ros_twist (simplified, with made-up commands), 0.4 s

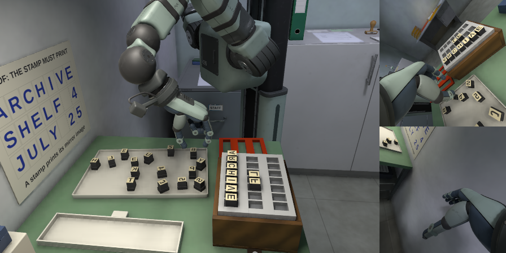R 282 -140 251, 0 0 -100, 100 0 0, 81, tips 13 -10 103, 18 89 104, 3 90 105, -11 90 102. L 363 426 111, -3 -1 -100, 94 -34 -3, 20, tips 12 -16 104, 13 -62 105, 5 -37 61, -8 -34 55. Base. Camera 547 906 425, -30 -83 -47, -93 37 -5

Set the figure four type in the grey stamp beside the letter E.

right_twist: {linear: {x: 0.001, y: -0.001, z: 0.000}, angular: {x: 0.00, y: 0.00, z: 0.00}}
right_gripper: {position: 0.081}
right_thumb: {thumb_x: 0.000, thumb_y: 0.000, thumb_z: 0.000}
right_index: {index_x: 0.000, index_y: 0.000, index_z: 0.000}
right_middle: {middle_x: 0.000, middle_y: 0.000, middle_z: 0.000}
right_ring: {ring_x: 0.000, ring_y: 0.000, ring_z: 0.000}
left_twist: {linear: {x: 0.132, y: -0.112, z: -0.110}, angular: {x: 0.04, y: -0.06, z: 0.37}}
left_gripper: {position: 0.021}
left_thumb: {thumb_x: 0.000, thumb_y: 0.000, thumb_z: 0.000}
left_index: {index_x: 0.000, index_y: 0.000, index_z: 0.000}
left_middle: {middle_x: 0.000, middle_y: 0.000, middle_z: 0.000}
left_ring: {ring_x: 0.000, ring_y: 0.000, ring_z: 0.000}
cmd_vel: {linear: {x: 0.000, y: 0.000}, angular: {z: 0.000}}
